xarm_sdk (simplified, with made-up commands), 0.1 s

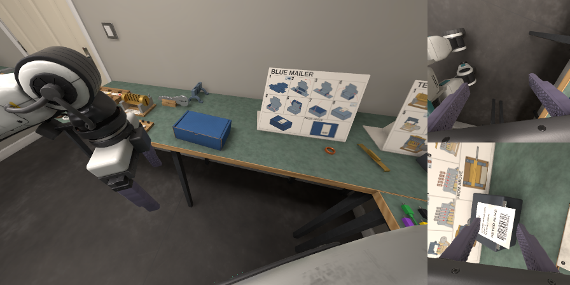R 154 -954 947, 53 -47 -70, -61 36 -71, 68. L 365 75 1018, -1 -12 -99, 100 -5 -1, 112. Base. Head -15 45. Camera 149 -22 1344, 68 -18 -71, -26 -97 0
right.set_servo_cartesian([154.0, -954.2, 946.6, -134.9, -5.6, -126.1])
right.set_gripper_position(453)
left.set_servo_cartesian([365.2, 75.4, 1018.2, -179.6, 7.1, 87.4])
left.set_gripper_position(744)
base.move(0.0, 0.0, 0.0)
head.move(-15.1, 45.1)

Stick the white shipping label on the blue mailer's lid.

right.set_servo_cartesian([159.0, -957.1, 941.9, -134.9, -5.7, -126.2])
left.set_servo_cartesian([364.9, 75.9, 1018.3, -179.6, 7.1, 87.4])
base.move(0.1, 0.0, 0.0)
